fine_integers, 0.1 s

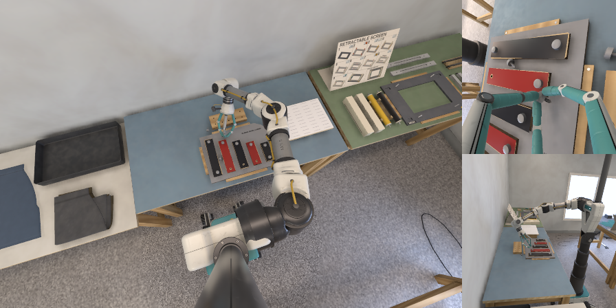R 551 -148 59, -54 28 -80, 71 -37 -61, 9, tips 0 -6 196, 14 5 198, -12 3 198. Base. Camera 32 -24 1140, 34 -11 -93, -30 -95 0
55083,-14775,5917,-21789,-13272,4505,908,0,-626,19623,1361,458,19849,-1182,301,19831,0,0,0

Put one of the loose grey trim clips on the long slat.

54415,-14673,6515,-21579,-13039,4584,0,0,142,19330,-735,-344,19047,914,-406,19027,-2,1,0
